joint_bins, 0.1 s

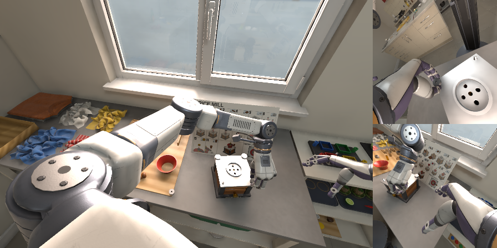R joints 54 21 -39 59 82 -78 -26, 633 -101 223, -34 26 -90, 61 79 0, 96, tips 15 -12 123, 21 106 124, 4 106 125, -13 107 122, -28 104 102. L joints 72 19 -96 58 119 -77 -105, 532 65 129, 0 -1 -100, 72 69 0, 17, tips 15 -31 124, 24 -63 125, 6 -63 125, -10 -43 56, -22 -42 51. Torso joints 889. Base. Camera 111 56 755, 53 49 -69, 68 -74 0

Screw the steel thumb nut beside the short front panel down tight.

128 128 128 128 128 128 128 255 128 128 128 128 128 128 128 128 128 128 128 128 128 128 128 130 114 121 112 122 109 93 6 128 127 127 128 128 128 128 128 128 128 128 128 128 128 128 128 128 128 128
